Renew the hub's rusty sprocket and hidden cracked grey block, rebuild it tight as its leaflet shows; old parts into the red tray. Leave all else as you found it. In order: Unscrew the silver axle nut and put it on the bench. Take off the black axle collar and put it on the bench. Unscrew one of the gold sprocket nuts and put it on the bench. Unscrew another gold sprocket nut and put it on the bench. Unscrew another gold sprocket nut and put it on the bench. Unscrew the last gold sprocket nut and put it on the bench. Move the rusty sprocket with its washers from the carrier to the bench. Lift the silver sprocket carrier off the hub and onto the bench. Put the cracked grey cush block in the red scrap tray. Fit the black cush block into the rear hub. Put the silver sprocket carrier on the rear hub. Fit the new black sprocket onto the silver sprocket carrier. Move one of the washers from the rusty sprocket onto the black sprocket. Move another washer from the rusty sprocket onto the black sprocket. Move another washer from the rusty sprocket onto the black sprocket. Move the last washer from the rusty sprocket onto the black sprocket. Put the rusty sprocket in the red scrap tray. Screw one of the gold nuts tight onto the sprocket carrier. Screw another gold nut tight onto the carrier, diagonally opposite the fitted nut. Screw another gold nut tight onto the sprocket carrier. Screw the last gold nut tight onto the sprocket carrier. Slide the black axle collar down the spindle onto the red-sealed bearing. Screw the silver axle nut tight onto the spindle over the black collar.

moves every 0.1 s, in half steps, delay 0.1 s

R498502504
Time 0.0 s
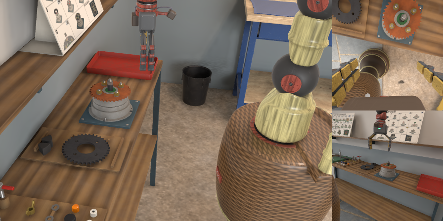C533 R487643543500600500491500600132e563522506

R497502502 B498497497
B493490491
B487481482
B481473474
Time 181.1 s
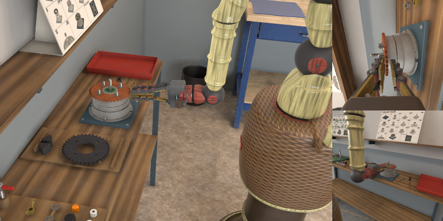C533 R479681552402513516513599497014e557570545

R477500504
R481496504
R489492504
R493488504
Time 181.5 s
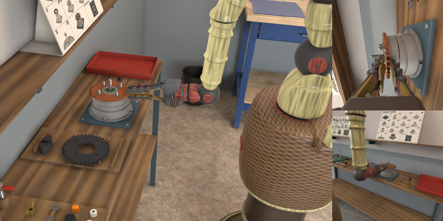C533 R476680552402514516513599497014e557569545

R495484503
R493486504
R489492504
R483498506
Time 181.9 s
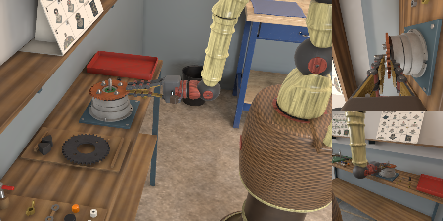C533 R476676553402514516513599497014e558566544

R475502506
R474504507
R475504506
R481504504500498500500
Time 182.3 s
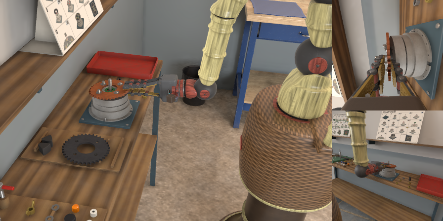C533 R473676553402513516513599497014e557567545

R486504504
R490506503500500500486
R493508504
R493510504
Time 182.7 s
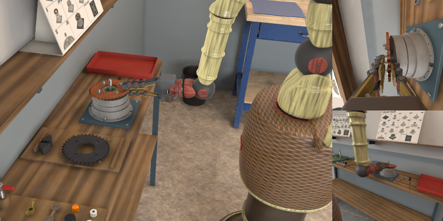C533 R472676553402514516513599497013e557567545

hold
R493510504
hold
hold
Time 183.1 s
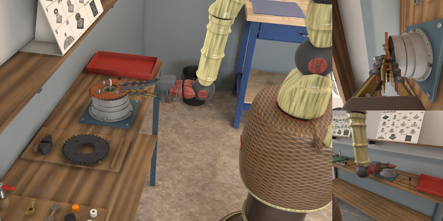C533 R472677553402514516513599497007e556568545

hold
hold
R493504504499500503500
R493506504500500504500
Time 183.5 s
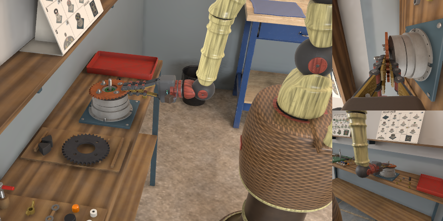C533 R472677553402513516513599497007e556568545

R493506504501500509500
R495506503500500512500
R495506503501500513500
R495506503502500515500
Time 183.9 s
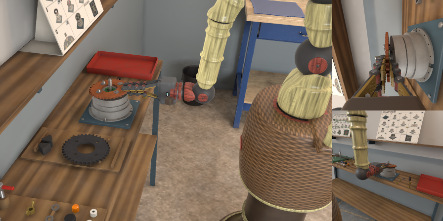C533 R472677553402507516506600498007e555572545

R495504503502500515500
R493500504501500513500
R493492504501500509500
R493482504501500506500
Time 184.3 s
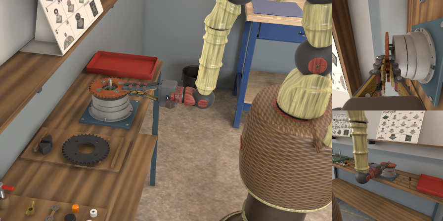C533 R472677553401500516500600499007e553576546

R495470503
R496462505
R502464511
R506464522
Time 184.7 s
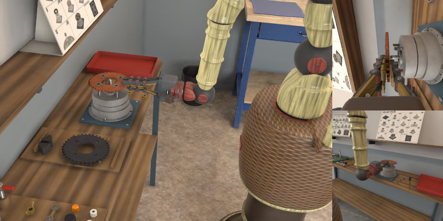C533 R472669554401499516499600500007e557570545

R519474543
R530488561
R541504576
R542514582
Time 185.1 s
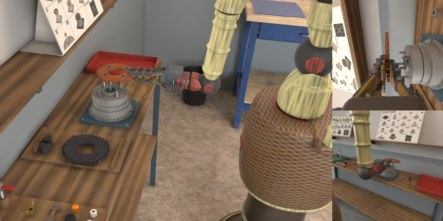C533 R480666565401499515499600500007e563567554

R542526582
R542536577
R540550570
R535560565
